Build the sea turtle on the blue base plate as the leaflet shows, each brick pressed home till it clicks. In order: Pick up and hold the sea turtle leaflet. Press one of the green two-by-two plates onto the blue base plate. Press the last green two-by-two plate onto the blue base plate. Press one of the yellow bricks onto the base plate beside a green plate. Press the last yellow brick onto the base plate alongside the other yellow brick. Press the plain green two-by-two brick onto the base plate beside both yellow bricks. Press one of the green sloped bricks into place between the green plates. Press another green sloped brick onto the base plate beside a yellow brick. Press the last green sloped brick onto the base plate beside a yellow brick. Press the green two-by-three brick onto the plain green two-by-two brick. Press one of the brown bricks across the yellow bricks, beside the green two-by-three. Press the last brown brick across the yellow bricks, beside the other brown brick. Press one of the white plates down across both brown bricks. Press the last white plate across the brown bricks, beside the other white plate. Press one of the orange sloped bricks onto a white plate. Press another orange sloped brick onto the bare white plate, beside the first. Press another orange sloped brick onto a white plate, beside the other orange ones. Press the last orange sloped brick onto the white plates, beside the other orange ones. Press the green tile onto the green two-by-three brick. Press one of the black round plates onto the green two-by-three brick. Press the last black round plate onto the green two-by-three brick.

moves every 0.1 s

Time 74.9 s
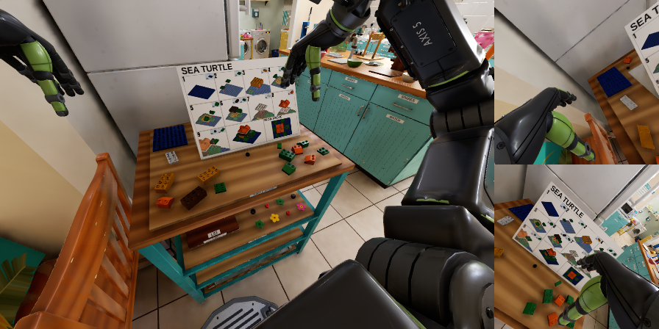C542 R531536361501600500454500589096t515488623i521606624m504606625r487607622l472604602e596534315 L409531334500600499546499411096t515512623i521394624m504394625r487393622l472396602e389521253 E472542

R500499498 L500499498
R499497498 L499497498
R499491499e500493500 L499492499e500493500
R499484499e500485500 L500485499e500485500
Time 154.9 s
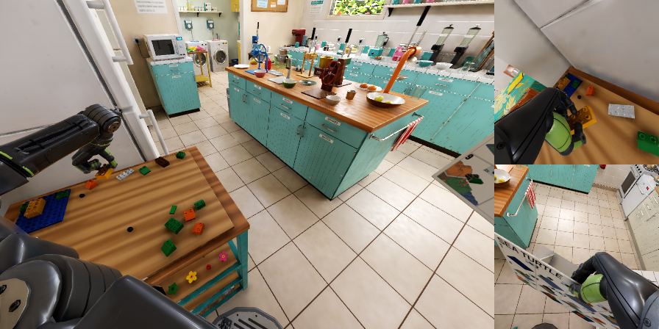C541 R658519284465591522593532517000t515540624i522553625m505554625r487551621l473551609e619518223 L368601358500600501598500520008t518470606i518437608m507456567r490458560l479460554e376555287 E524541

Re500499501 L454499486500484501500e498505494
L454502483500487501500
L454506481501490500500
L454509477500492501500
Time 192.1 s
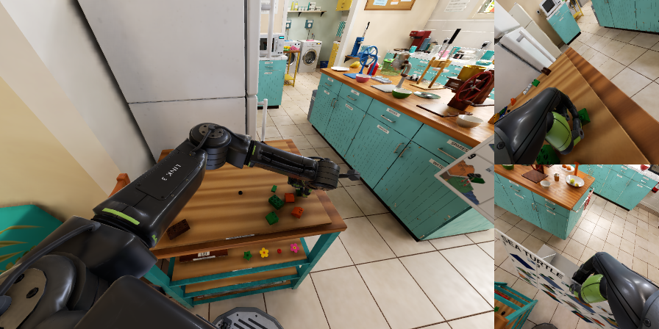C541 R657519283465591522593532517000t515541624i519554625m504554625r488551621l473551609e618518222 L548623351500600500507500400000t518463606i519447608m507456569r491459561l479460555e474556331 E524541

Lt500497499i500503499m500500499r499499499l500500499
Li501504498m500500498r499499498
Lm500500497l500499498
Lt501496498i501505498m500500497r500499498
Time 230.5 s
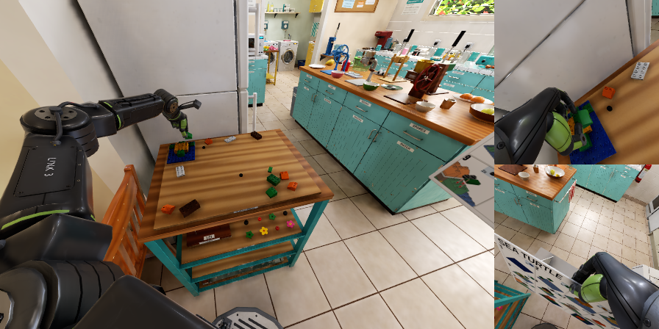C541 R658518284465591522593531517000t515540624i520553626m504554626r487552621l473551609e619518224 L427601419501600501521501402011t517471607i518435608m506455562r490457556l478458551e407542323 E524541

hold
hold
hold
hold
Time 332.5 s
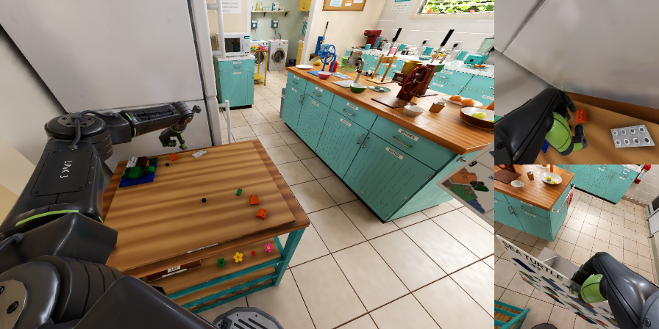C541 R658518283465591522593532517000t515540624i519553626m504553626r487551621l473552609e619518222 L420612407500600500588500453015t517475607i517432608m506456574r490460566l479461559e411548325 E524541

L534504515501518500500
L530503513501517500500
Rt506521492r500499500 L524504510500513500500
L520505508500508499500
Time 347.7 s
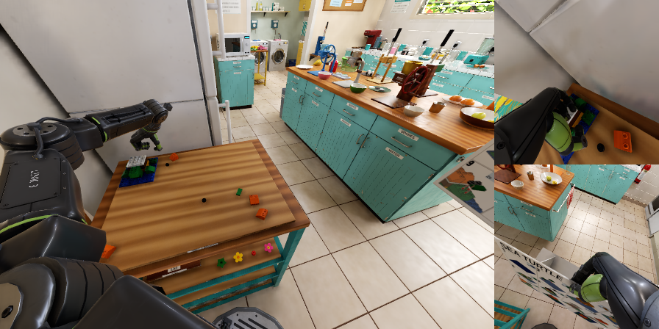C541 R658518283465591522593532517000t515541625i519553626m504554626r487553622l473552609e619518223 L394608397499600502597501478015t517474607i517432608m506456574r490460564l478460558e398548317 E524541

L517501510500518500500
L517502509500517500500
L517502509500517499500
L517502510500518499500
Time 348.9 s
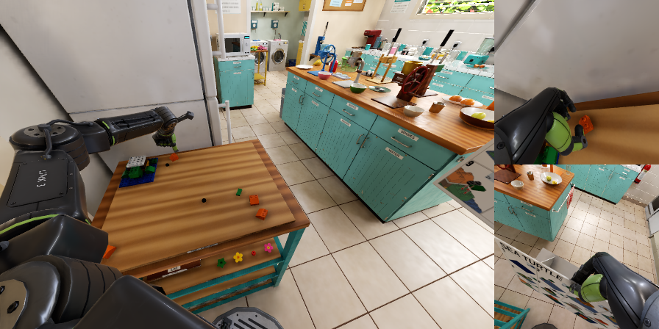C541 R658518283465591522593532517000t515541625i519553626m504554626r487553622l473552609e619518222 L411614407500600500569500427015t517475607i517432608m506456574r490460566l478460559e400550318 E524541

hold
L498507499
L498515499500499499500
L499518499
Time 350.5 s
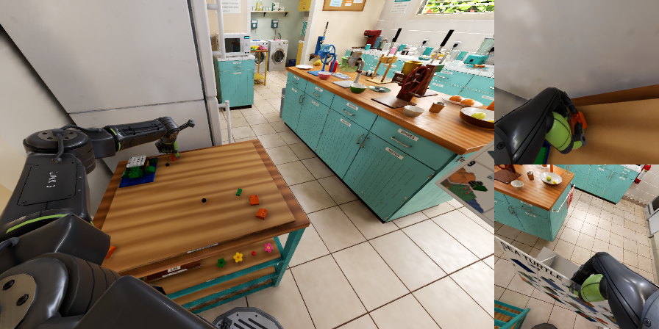C541 R658518283465591522593532517000t515541625i519553626m504554626r487552622l473552609e619518222 L411623407501600500569500428010t517471607i517435608m506456574r490460566l478460559e401553319 E524541

Lt500497498i501505498m500500497r500500497l501500498
hold
Rm500497498 L499500499t501495498i501505498m500500497r500500497l501500497
Li501506498m500500497r499500497
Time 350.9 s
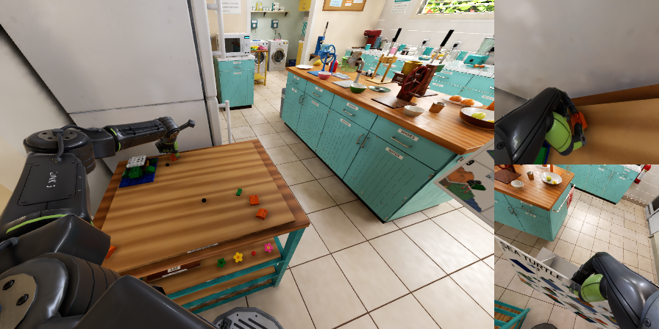C541 R658518283465591522593532517000t515541625i519553626m504554626r487552622l473552609e619518222 L411623407501600500569500428010t517471606i518436608m506456571r491460563l479460557e401553319 E524541

L499501499m500500497l500500498
Lm500500497r500500497l500500498
hold
Lm500500497r500499497l500499498
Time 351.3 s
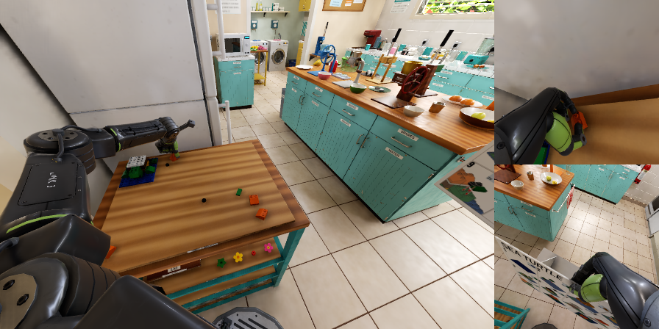C541 R658518283465591522593532517000t515541625i519553626m504554625r487552621l473552609e619518223 L411623407501600500569500428010t517471606i518436608m507456567r490460560l479460554e401553319 E524541

hold
Lm500500497r500499498l500499498
hold
hold
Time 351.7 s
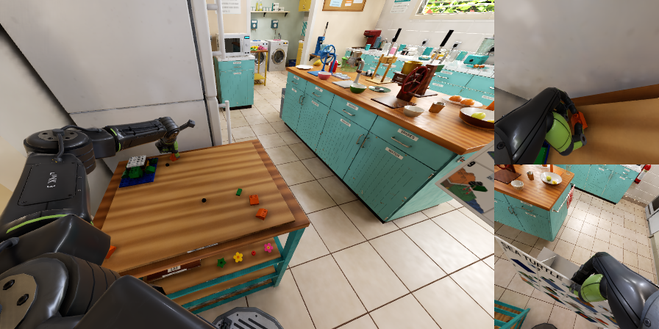C541 R658518283465591522593532517000t515541625i519553626m504554625r487552621l473552609e619518223 L411623407501600500569500428010t517471606i518436608m507456564r490459557l478459552e401553319 E524541

L500490498m500499499r499499499l500499499
L500478497500498500500
L497471493501491500500
L494473488501485500500e498490498
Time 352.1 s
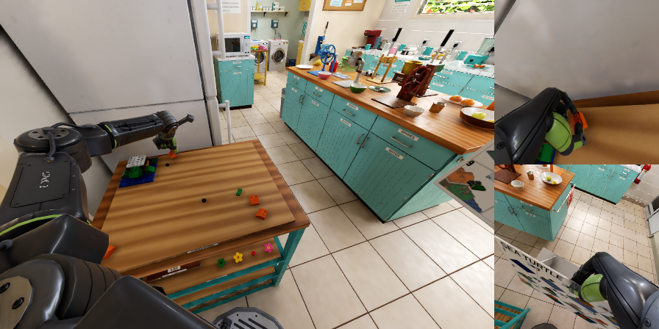C541 R658518283465591522593532517000t515541625i519553626m504554625r487552621l473552609e619518222 L410616406500600501573500432011t518471607i518436608m507455563r490458556l478458551e399551318 E524541

L490481487500482500500e501491500
L486487487499481499500
L485491488499481499500
L483492489500481500500
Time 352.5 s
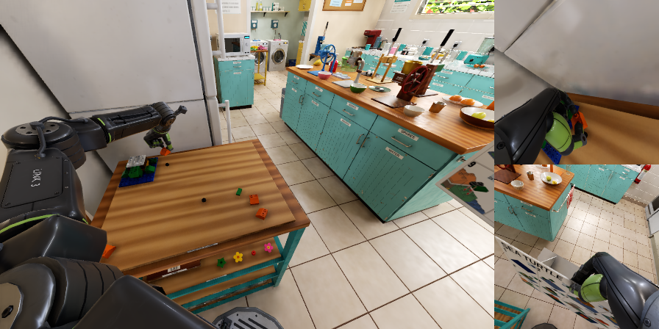C541 R658518283465591522593532517000t515541625i519553626m504554625r487552621l473552609e618517223 L405609401501600501589499455011t518471607i518436608m507455563r490458556l478458551e399548317 E524541

L482492488500481500500
L480492486500481500500
L479492485500481500500
L479492485500481500500
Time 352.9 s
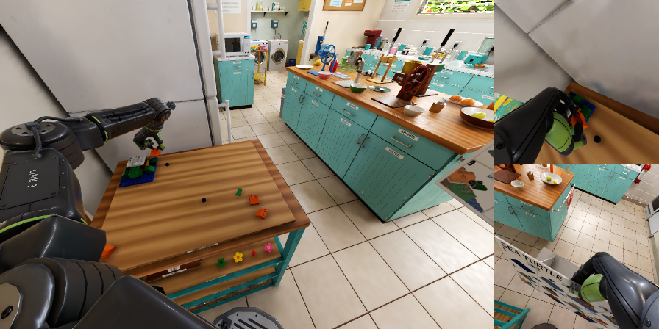C541 R658518283465591522593532517000t515541625i519553626m504554625r487552621l473552609e618517223 L397606395501600502598500482011t518471607i518436608m507455563r490458556l478458551e398548316 E524541

L480492486500481500500
L481493487499481500500
L483495488499481499500
L485495489500482500500e505496505
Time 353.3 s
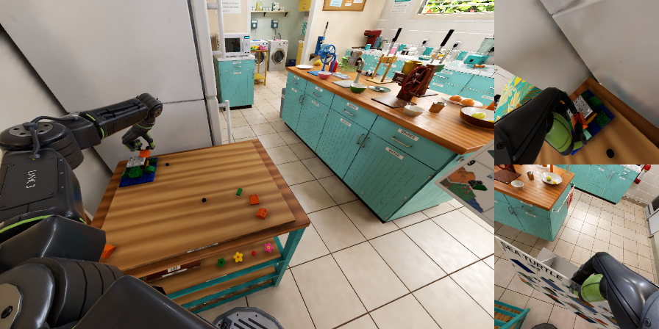C541 R658518283465591522593532517000t515541625i519553626m504554625r487552621l473552609e619517223 L389604390501600501599499511011t518471607i518436608m507455563r490458556l478458551e398548316 E524541

L486495490500486500500
L487496490500490500500t499496499i501506497r500499499
L489502492
L492505495500498500500
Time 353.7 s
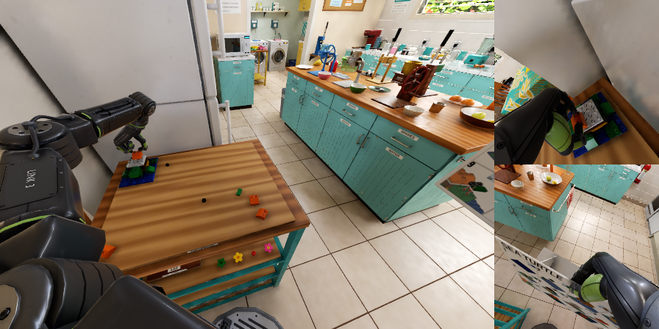C541 R658518283465591522593532517000t515541625i519553626m504554625r487552621l473552609e619518222 L383603386501600502596499527011t517472607i518436608m507455563r490457556l478458551e398547316 E524541

Rt504520492m500498499 L496504497
hold
hold
hold
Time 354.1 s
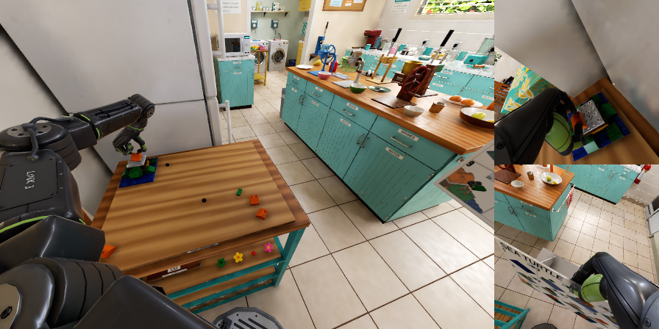C541 R658518283465591522593532517000t515541625i519553626m504554626r487552622l473552609e619518222 L382605386501600502596499527011t517472607i518436608m507455563r490457556l478458551e397548316 E524541

L501503499501500499500
L501508499502499498500
L500509499502499498500
L500507499
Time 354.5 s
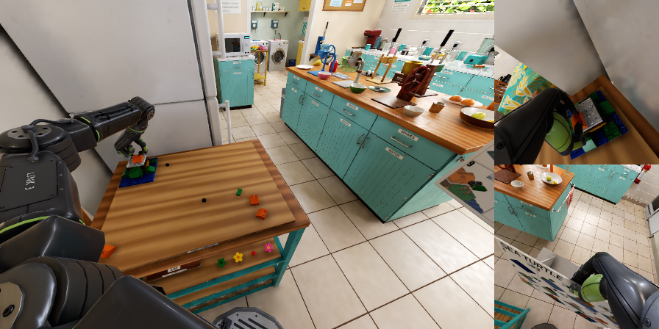C541 R658518283465591522593532517000t515541625i519553626m504554626r487552622l473552609e619518222 L383608386503600504596496528011t517472607i518436608m507455563r490457556l478458551e397549315 E524541

L500504499
L500502499
hold
L500501499
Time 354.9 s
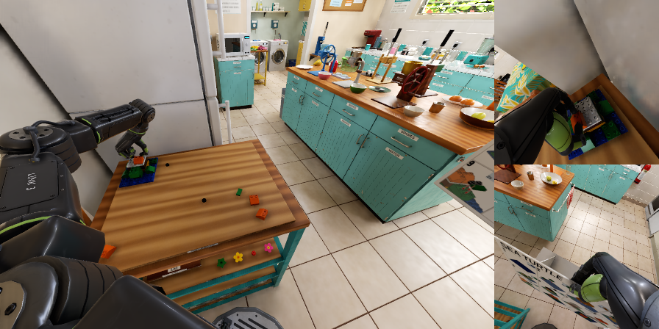C541 R658518283465591522593532517000t515541625i519553626m504554626r487552622l473552609e619518222 L383609386503600504596496528011t517472607i518436608m507455563r490457556l478458551e397549315 E524541

hold
hold
hold
L500501499t501492496i501508497m500500501r500500501
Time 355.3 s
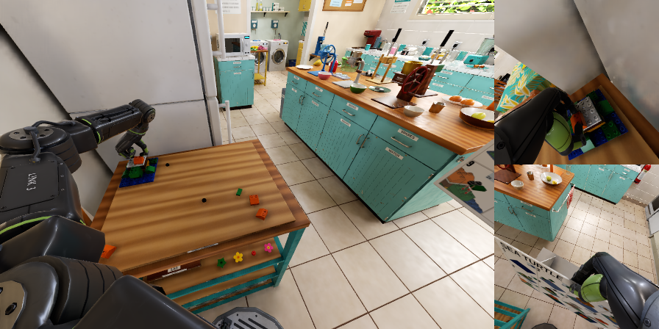C541 R658518283465591522593532517000t515541625i519553626m504554626r487552622l473552609e619518223 L383609386503600504596496528011t517472607i518436608m507455563r490457556l478458551e397549315 E524541

L500504499t501487493i502513494
L500507499t502486493
L501509499i503514493m500500499
L501510499r500499499
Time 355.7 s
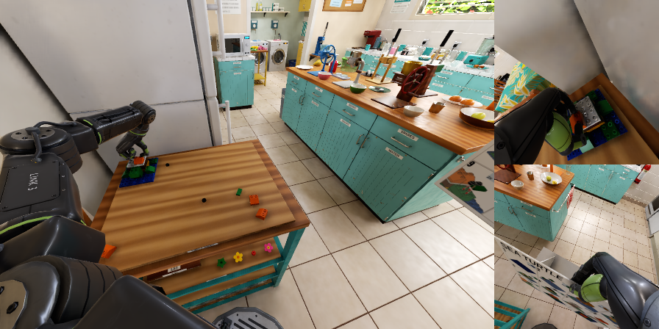C541 R658518283465591522593532517000t515541625i519553626m504554626r487552622l473552609e619518223 L382610387503600504596496528011t517472607i518436607m506455564r490457557l478458551e397550316 E524541

L500512499
L500513500
L499514501
hold
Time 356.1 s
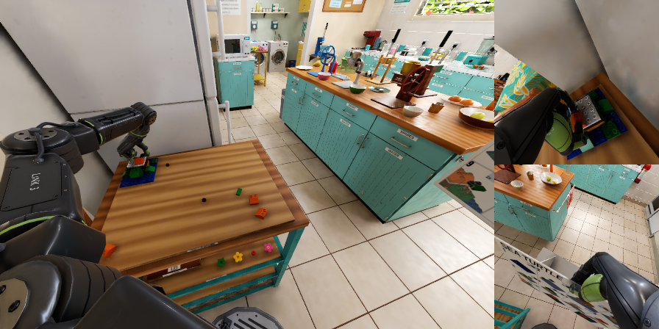C541 R658519283465591522593532517000t515541625i519553626m504554626r487552622l473552609e618518224 L382611387502600505596496528011t518471605i519435606m507455563r490457556l478458551e396550317 E524541

L499514501
hold
hold
L499515501
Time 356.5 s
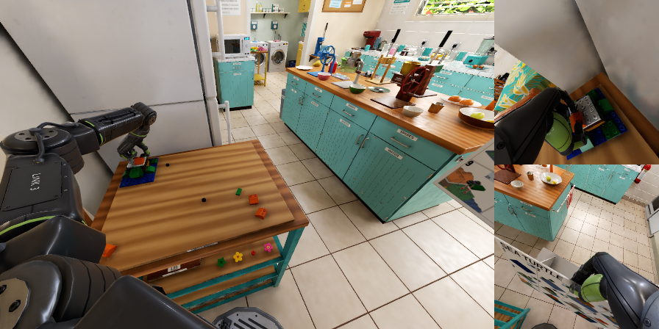C541 R658518283465591522593532517000t515541625i519553626m504554626r487552622l473552609e618518224 L382611387502600505596496528011t518471605i519435606m507455563r490457556l478458551e396551317 E524541

L499516501
L499517501
hold
L499517502
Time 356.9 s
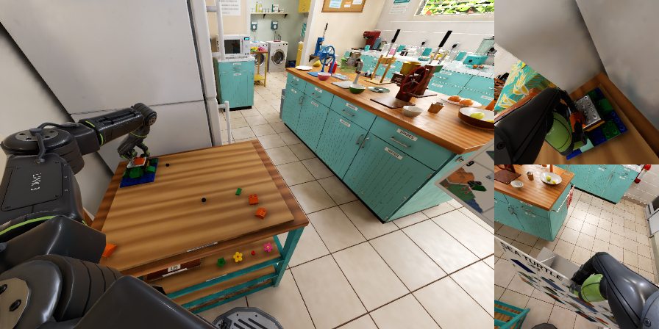C541 R658518283465591522593532517000t515541625i519553626m504554626r487552622l473552609e618518224 L382611388502600505596496528011t518471605i519435605m507455563r490457556l478458551e396551318 E524541

L499518501
hold
hold
hold
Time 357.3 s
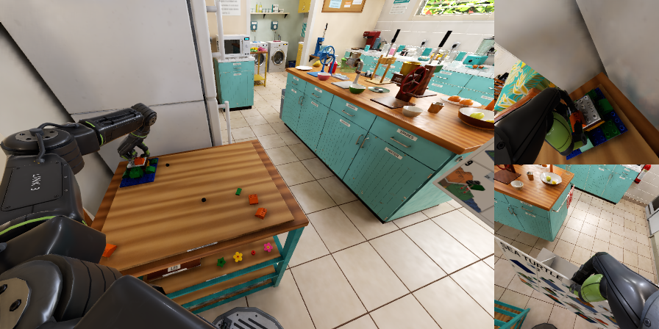C541 R658518284465591522593532517000t515541625i519553626m504554626r487552622l473552609e618518225 L382612388502600506596496528011t518471604i519434605m507455563r490457556l478458551e396551318 E524541

hold
L498509501
L498501501
L499501502
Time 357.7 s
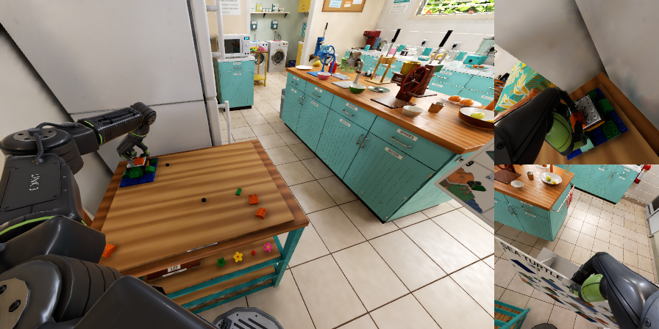C541 R658518283465591522593532517000t515541625i519553626m504554626r487552622l473552609e618518224 L382611387503600504596496528011t518471606i519435606m507455563r490457556l478458551e396550317 E524541

L499501501
hold
hold
L499500500500500500500
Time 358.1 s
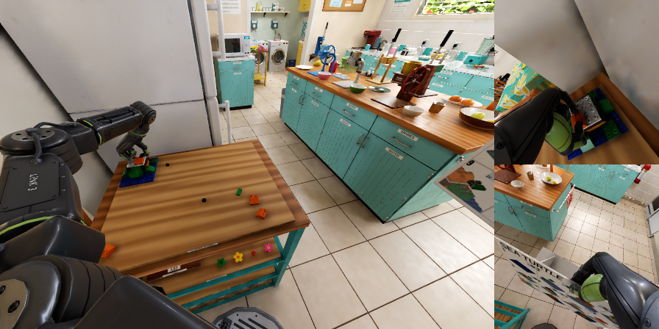C541 R658518283465591522593532517000t515541625i519553626m504554626r487552622l473552609e619518223 L383611386503600504596496528011t518471606i519436607m507455563r490457556l478458551e397550316 E524541

hold
hold
hold
L499499499
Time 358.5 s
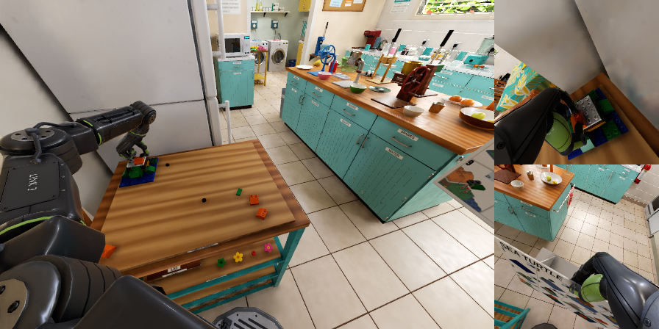C541 R658518283465591522593532517000t515541625i519553626m504554626r487552622l473552609e619518223 L383611386502600504596497528011t518471607i519436608m507455563r490457556l478458551e397550316 E524541

hold
hold
hold
Lt501486494
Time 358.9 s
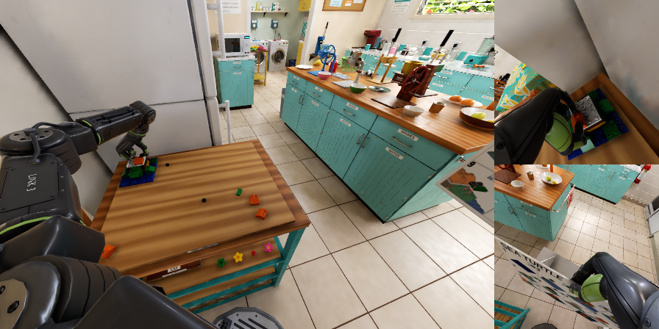C541 R658518283465591522593532517000t515541625i519553626m504554626r487552622l473552609e619518223 L383611386502600504596497528011t518472607i519436608m507455563r490457556l478458551e396550315 E524541

L500501500499500500500t500493497i500507497
L500502501t500501500i500499500
L500497500499501499500t500503500i500498500
L500492500t500504500i500497500
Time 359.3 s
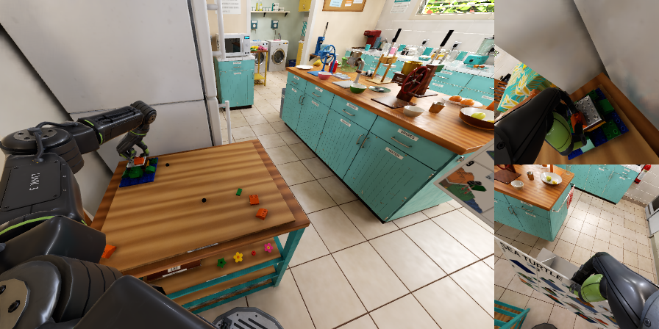C541 R658518283465591522593532517000t515541625i519553626m504554626r487552622l473552609e619518223 L383611386502600503596497528011t517472607i518436608m507455563r490457556l478458551e397550316 E524541

L499493500i500497500m500500501r500500501
Lt500501500i499498500m500501505r500500503l500500503
Lt500499500m500502507r500502505l501502505
Lm500501507r500504505l501503504
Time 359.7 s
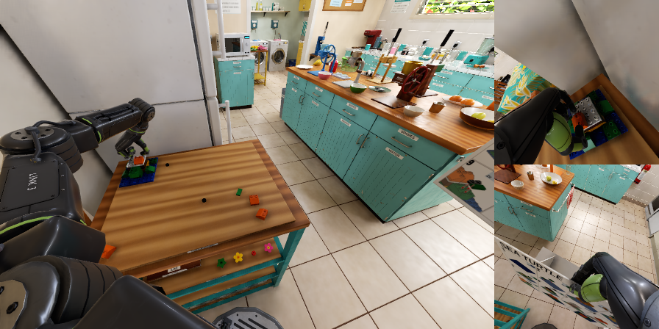C541 R658518283465591522593531517000t515541625i519553626m504554626r487552622l473552609e619518222 L383609386503600503596496528015t518475607i518432608m507456568r490457559l478459554e397550316 E524541

L500498498t500495500i500505500m500500507r500502507l501502506
L500496498498499502500t500495500r500501505
L501494497497499504500i500505500
Li501505500
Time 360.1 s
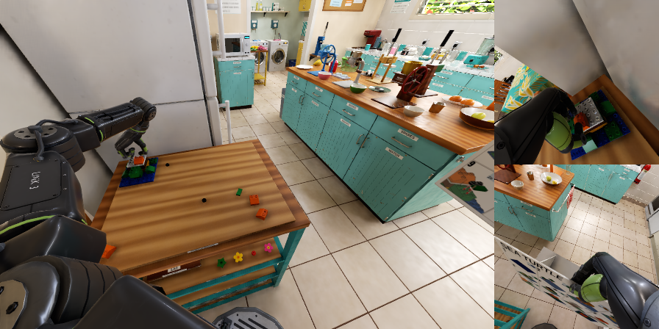C541 R658518283465591522593532517000t515541625i519553626m504554626r487552622l473552609e619518222 L383608386500600500596500529008t518470607i518437608m507457574r490460566l479461560e398549317 E524541

Lt500498499i501505500
Lt500498500i501505500
Rt503519492 Lt500497500i500505500
Lt500496500i500505500
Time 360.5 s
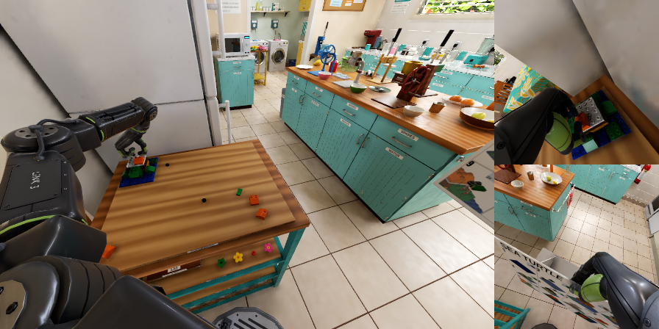C541 R658518283465591522593532517000t514541624i519553626m504554626r487552622l473552609e619518222 L383607385500600500596500528002t517467607i519443608m507457574r490460566l479461560e398549317 E524541

Lt500496500i500505500
Lt500496500i501504500
Lt500497500
Lt500497500
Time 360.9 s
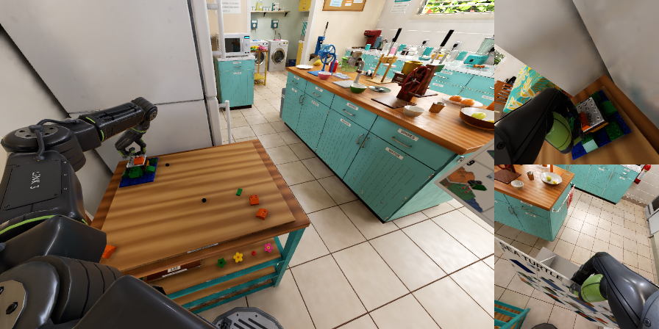C541 R658518283465591522593532517000t514540624i519553626m504554626r487553622l473552609e619518222 L383607385500600500596500528000t518463607i519448608m507457574r490460566l479461560e398549317 E524541

L500502499t500496500
L500505499t500495500
L500506499t500499499i500502499
L500505499t500498498i500503498m500500498r500500499l500500499
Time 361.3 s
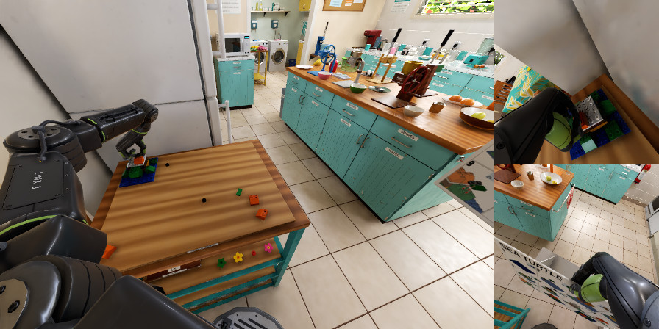C541 R658518283465591522593532517000t514540624i519553626m504554626r487553622l473552609e619518222 L383609385500600500596500528000t517460607i519448608m507456574r490460566l479461560e398550317 E524541

L500505499m500500497r500500497l500500497
L500507499t501495497i501505497m500500497
L500510499t501492496i501507497m500500497r500500497l501500497
L500512500i501507497m500500497r500500497
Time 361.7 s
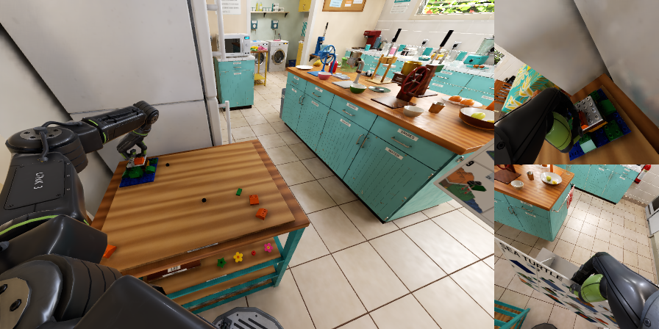C541 R658518283465591522593532517000t514540624i519553626m504554626r487552622l473552609e618518223 L383610386499600501596501529000t517460605i520449606m507456571r490460563l479461557e398551318 E524541

L500514500m500500497l501499498
L499515500499500499500m500500497r500500497l501499498
L499516501m500500497l500500498
L499516501m500500497r500499497l500500498
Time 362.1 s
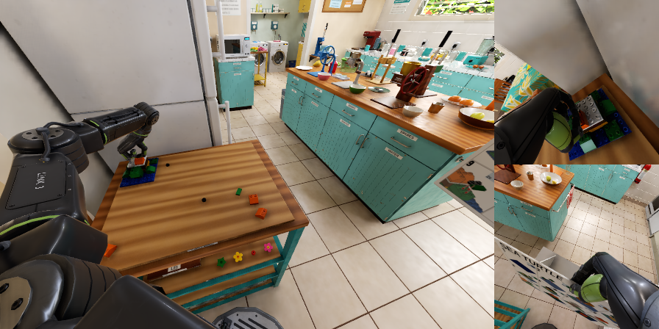C541 R658519283465591522593532517000t514540624i519553626m504554626r487552622l473552609e618518224 L382610387499600502596501529000t518459604i521449605m507456567r490460559l479460554e398551319 E524541

Lm500500497l500500498
L499516501l500499498
Lm500499498r500499499
Ll500499499
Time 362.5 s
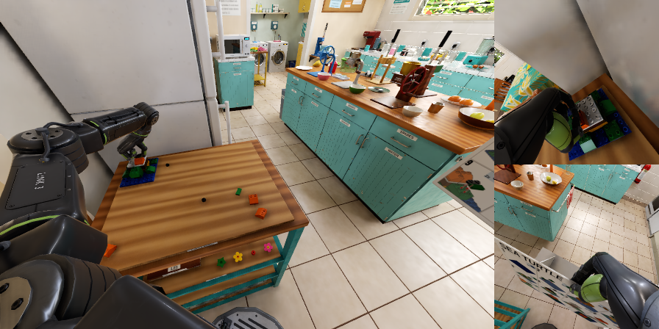C541 R658518283465591522593532517000t514540624i519553626m504554626r487552622l473552609e618518224 L382611387499600502596501530000t518459604i521449605m507456564r490459557l479460552e398551319 E524541

L499514501r499499499l500499499
L499504502r499499499
L499492502
L499479502r500499499
